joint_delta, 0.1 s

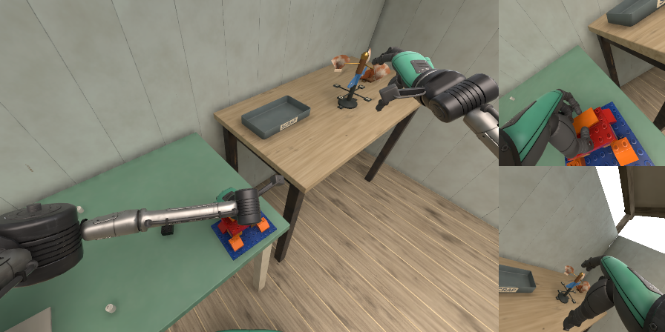R joints 31 54 -18 105 21 -40 38, 639 -329 362, 66 0 -75, 75 0 66, 96, tips 15 -12 123, 24 106 124, 7 106 125, -10 40 66, -22 39 60. L joints 55 23 -88 96 18 -91 119, 458 35 49, 7 -11 -99, -78 -62 2, 16, tips 18 -25 107, 18 -67 108, 6 -45 64, -10 -42 58, -21 -41 53. Torso joints 305. Base. Head 0 43. Camera 111 0 621, 68 0 -73, 0 -100 0

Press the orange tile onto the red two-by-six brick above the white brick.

R500500500500500500500499t500500500i500500500m500500500r500500499l501500500 L499500499499499502500485t500497498i501505498m500500500r501500499l501500500 B500500500 E499499
